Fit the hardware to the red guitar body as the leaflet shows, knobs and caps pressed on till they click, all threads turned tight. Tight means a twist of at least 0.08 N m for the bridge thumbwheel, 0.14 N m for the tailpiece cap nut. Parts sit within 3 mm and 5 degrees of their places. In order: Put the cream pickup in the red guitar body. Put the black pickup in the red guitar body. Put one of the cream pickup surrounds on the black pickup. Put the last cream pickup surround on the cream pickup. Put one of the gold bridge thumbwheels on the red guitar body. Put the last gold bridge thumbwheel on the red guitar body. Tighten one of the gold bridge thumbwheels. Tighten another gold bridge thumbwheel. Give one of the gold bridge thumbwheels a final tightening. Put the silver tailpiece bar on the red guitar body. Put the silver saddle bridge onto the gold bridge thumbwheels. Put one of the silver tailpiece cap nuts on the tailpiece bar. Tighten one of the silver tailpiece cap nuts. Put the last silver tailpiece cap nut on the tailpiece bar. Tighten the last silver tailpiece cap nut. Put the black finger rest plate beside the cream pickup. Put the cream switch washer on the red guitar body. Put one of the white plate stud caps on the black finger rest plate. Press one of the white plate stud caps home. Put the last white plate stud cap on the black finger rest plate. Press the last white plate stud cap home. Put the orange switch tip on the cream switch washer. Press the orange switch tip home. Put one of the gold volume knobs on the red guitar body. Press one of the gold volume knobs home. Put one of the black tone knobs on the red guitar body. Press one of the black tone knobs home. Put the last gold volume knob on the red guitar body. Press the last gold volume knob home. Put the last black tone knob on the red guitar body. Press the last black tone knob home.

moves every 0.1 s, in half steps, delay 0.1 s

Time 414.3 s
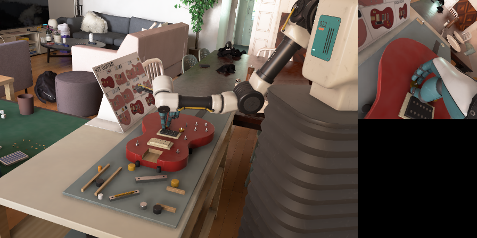C524 R496638537500600500534500594013t514533624i524561625m506560625r490542556l478541551e570591507

R502496498500524500500
hold
hold
Rt503510497i498493498m500495498r499501500
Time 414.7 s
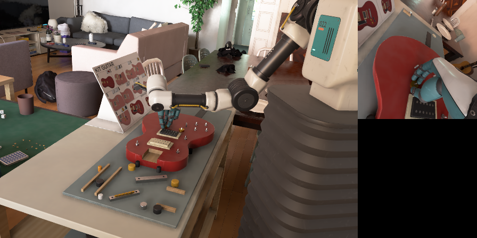C524 R496638537500600500549500587013t514533624i524561625m506560625r490542556l478541551e564588507

R502496498500494500500t501505499i499497499m500498499
R502496498500484500500t499500500i501500500m500501500r500499500
R502492498500458500500t499498500i500502500m500502500r501499500
R502490500500430500500t500496500i500504500m500504500
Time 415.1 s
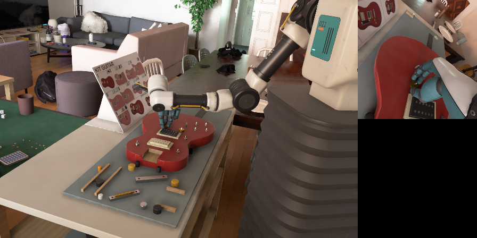C524 R496638537500600500542500591016t515531624i525563626m506562625r490542556l478541551e565589507

R502490500500402500500t500494500i499506500m500506500r500499502l500499501
R502492500500384500500i500504500m501506500r500499504l500499503
R504492499502374502500t500498500m501503500l501497504
R504494499500372502500r500499506l501499505
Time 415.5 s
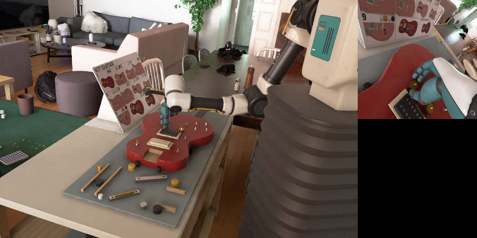C524 R496637537501600500476500597027t514526624i524568626m506568625r491541559l478540553e580595511

R504496499500374502500i499500500
R502498500500374500500r499500504l500500502
R502498498500378500500r499500502l500500502
R500496498498382500500r500500502
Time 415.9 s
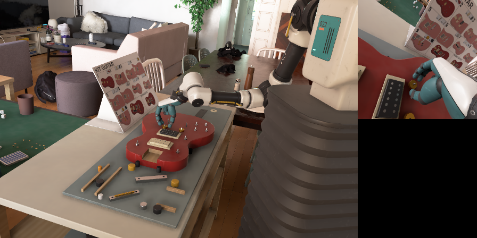C524 R497637537501600501411500545027t514526624i524568626m507568625r490540564l479539557e598594528

R500496498498392500500l500500502
R500496500498402500500
R500496498498408500500
R500496500498412498500
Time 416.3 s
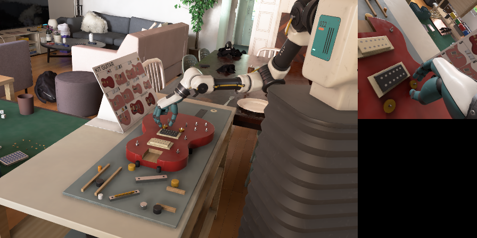C524 R497637537500600502403500474027t514526624i523568626m507568625r490540566l478539559e600582549

R498496500498414498500
R498496500498414498500
R500496500498412498500
R500496498498406498500
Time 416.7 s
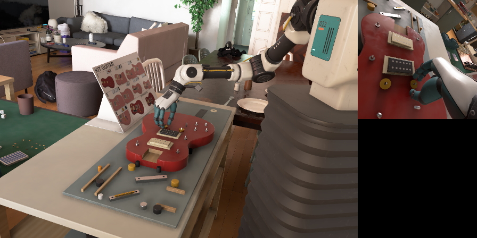C524 R496637538500600502434501425027t514526624i523568626m507568625r490540566l478539560e591575557

R498498498498400498500
R497500496498392498500
R499502496499394496500
R501500494499412496500
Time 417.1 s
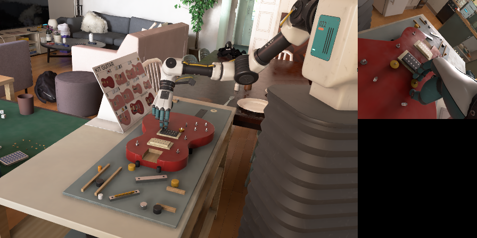C524 R496638538498600501497501400027t514526624i523568626m507568625r490540566l478539560e573576548

R503500494499438496500
R505498495499468496500
hold
Rm500504502
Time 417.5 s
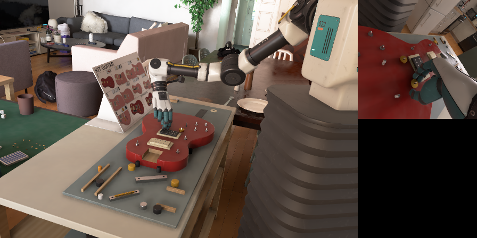C524 R496638538499600500533500406026t514526624i523568626m506565624r490540566l478539560e559574537

R504498497
Rt501503500i500497500m500501501
Rt501505500i500495500m500496501
Rt500505500i500494500
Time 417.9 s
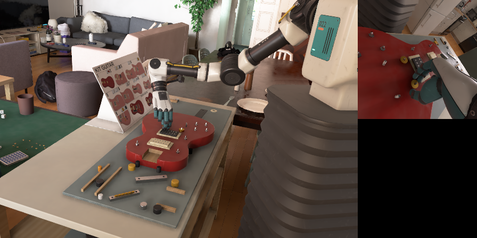C524 R496638538500600500533500406024t515527624i523567626m506565625r490540566l478539560e558574537

Rt500505500i500494500m500496500
Rt500504500i500499500m500494500
Rt500499500
Rt500506498i499495498m500498498
Rt501512496i499491497m500495496r500500497l501500498
Rt502517495i499490497m499493496
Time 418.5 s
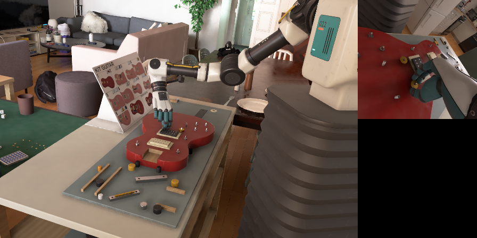C524 R496638537500600500533500406016t515531625i524563626m506561626r490540566l478539560e558574537

R502496500500514500500t501512497i499492498m499495498r500500497l501500497
R502496498500534502500r500500497
R504498499502566502500m500495498r500500497l501500497
R504498499500594502500t502513496i498491497m500494498r500500497
